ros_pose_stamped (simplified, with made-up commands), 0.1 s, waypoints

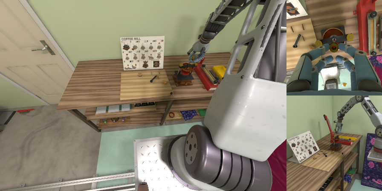R 793 -253 247, 20 -3 -98, -16 -99 0, 19, tips 18 -18 147, 18 17 147, -18 11 144, -18 -11 144. Base. Head -6 54. Camera 195 183 672, 58 -6 -81, -10 -99 0
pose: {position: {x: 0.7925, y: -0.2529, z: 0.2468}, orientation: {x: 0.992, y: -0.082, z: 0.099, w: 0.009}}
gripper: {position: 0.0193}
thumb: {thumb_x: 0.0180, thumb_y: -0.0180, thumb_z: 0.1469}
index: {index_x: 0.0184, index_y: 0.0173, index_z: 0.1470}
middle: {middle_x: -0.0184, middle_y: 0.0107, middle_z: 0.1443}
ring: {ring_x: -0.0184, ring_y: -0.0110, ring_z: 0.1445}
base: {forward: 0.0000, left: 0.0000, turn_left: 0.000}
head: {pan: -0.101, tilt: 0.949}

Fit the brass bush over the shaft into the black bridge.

pose: {position: {x: 0.8055, y: -0.2560, z: 0.2455}, orientation: {x: 0.992, y: -0.081, z: 0.100, w: 0.009}}
gripper: {position: 0.0045}
thumb: {thumb_x: 0.0180, thumb_y: -0.0111, thumb_z: 0.1439}
index: {index_x: 0.0184, index_y: 0.0063, index_z: 0.1431}
middle: {middle_x: -0.0184, middle_y: 0.0083, middle_z: 0.1436}
ring: {ring_x: -0.0184, ring_y: -0.0082, ring_z: 0.1435}
base: {forward: 0.0000, left: 0.0002, turn_left: 0.001}
head: {pan: -0.102, tilt: 0.948}
